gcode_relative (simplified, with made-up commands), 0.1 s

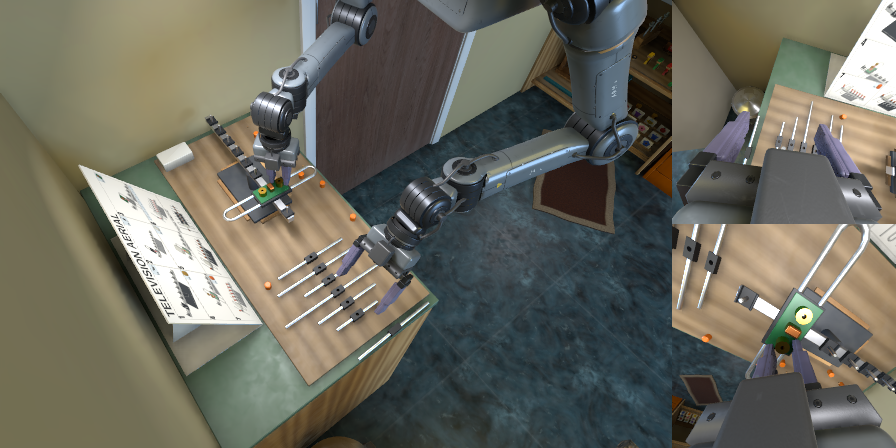R 355 -72 141, 0 0 -100, 73 -68 0, 25. L 372 297 207, 63 11 -76, 17 -98 0, 94. Base. Camera 624 539 967, -32 -43 -84, -84 54 4

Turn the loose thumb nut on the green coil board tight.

T1 G91 G1 X0.3 Y-0.3 Z-0.1 A0.0 B0.0 C0.0 S0.2
